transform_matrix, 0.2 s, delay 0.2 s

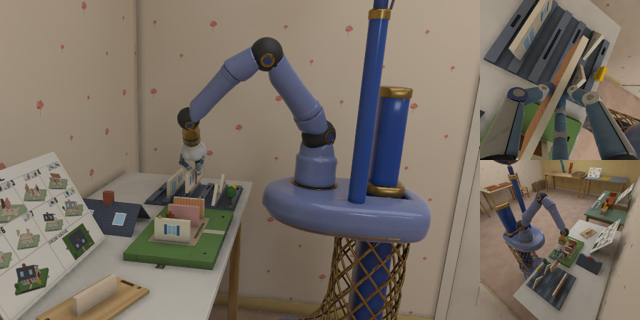R 488 -48 134, 2 -54 -84, -100 -2 -1, 5, tips 0 -18 146, 4 4 146, -6 4 145. Base. Camera 157 1310 522, 12 -96 -24, -99 -14 5
matrix: 0.009 -1.000 0.018 0.488 -0.839 -0.018 -0.545 -0.048 0.545 -0.010 -0.839 0.134; gripper: 0.005; thumb: 0.000 -0.018 0.146; index: 0.004 0.004 0.146; middle: -0.006 0.004 0.145
base: 0.000 0.000 0.000

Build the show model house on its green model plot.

matrix: 0.009 -1.000 0.017 0.455 -0.838 -0.017 -0.545 0.041 0.545 -0.010 -0.838 0.165; gripper: 0.013; thumb: 0.000 0.003 0.135; index: -0.019 -0.011 0.127; middle: 0.015 -0.009 0.127
